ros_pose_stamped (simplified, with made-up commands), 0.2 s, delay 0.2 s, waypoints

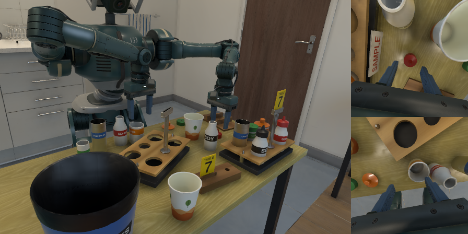R 271 23 822, 1 0 -100, 23 -97 0, 70. L 395 307 780, 1 0 -100, -98 -22 -1, 52. Base. Camera 1054 -315 1155, -78 49 -37, 52 86 5
right_pose: {position: {x: 0.2710, y: 0.0234, z: 0.8223}, orientation: {x: 0.993, y: 0.118, z: 0.004, w: 0.001}}
right_gripper: {position: 0.0700}
left_pose: {position: {x: 0.3949, y: 0.3069, z: 0.7795}, orientation: {x: -0.781, y: 0.625, z: -0.003, w: 0.002}}
left_gripper: {position: 0.0521}
base: {forward: 0.0000, left: 0.0000, turn_left: 0.000}

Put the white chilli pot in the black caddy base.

right_pose: {position: {x: 0.2802, y: 0.0125, z: 0.8227}, orientation: {x: 0.964, y: 0.264, z: 0.004, w: 0.002}}
left_pose: {position: {x: 0.3950, y: 0.3068, z: 0.7795}, orientation: {x: -0.781, y: 0.625, z: -0.003, w: 0.002}}
base: {forward: -0.0006, left: -0.0001, turn_left: 0.000}
